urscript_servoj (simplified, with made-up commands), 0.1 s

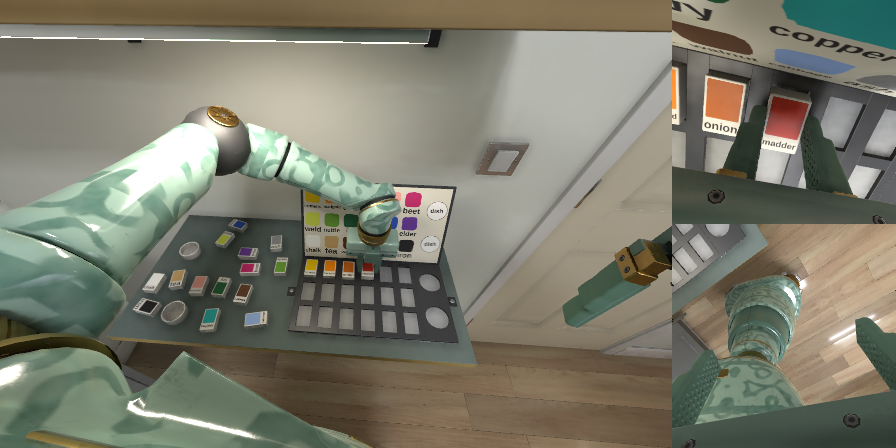R joints 108 49 -72 132 -111 131 -140, 294 -186 346, 0 0 -100, 0 -100 0, 110. L joints 93 19 -121 85 -107 70 -114, 475 107 35, 0 0 -100, 34 -94 0, 29. Torso joints 426. Base. Head 24 46. Camera 112 33 565, 63 28 -72, 41 -91 0
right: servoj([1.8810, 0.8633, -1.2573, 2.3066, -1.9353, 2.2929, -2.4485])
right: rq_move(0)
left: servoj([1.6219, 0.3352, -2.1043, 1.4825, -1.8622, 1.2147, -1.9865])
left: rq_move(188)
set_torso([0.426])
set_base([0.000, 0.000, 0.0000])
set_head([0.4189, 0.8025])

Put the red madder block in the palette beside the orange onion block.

left: servoj([1.6079, 0.3301, -2.1070, 1.4729, -1.8682, 1.2042, -1.9814])
left: rq_move(253)
set_base([0.000, 0.000, -0.0003])
set_head([0.4167, 0.8017])
